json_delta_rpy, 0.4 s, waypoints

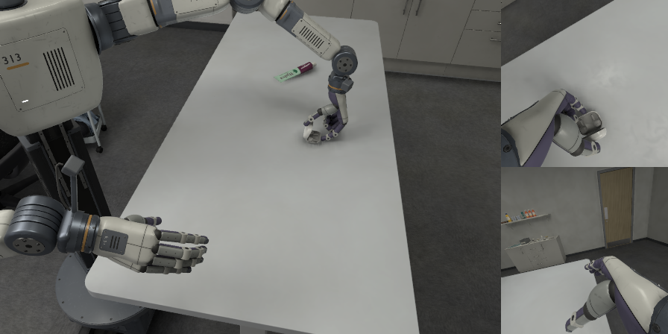R 619 17 195, -4 79 -61, 96 20 20, 96, tips 15 -12 123, 21 106 124, 4 106 125, -13 107 122, -28 104 102. L 462 609 32, -38 -56 -74, -60 -46 65, 42, tips 15 -2 125, 15 -76 126, 7 -43 75, -10 -40 66, -22 -39 60. Base. Camera 1022 -173 745, -55 49 -68, 67 75 1

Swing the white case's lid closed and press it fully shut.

{"right": {"position": {"x": -0.2, "y": -0.1, "z": -0.1}}, "left": {"position": {"x": 1.6, "y": 0.9, "z": 1.2}, "rotation": {"roll": 0.0, "pitch": 0.0, "yaw": 0.1}, "grip": 0.35, "thumb": {"thumb_x": 0.0, "thumb_y": -7.1, "thumb_z": 0.0}, "index": {"index_x": 0.2, "index_y": 4.9, "index_z": -0.2}, "middle": {"middle_x": 0.0, "middle_y": -0.1, "middle_z": -4.8}, "ring": {"ring_x": 0.0, "ring_y": 0.0, "ring_z": -3.9}, "little": {"little_x": 0.9, "little_y": 0.0, "little_z": -3.5}}, "base": {"forward": -0.3, "left": 0.5, "turn_left": 0.0}}
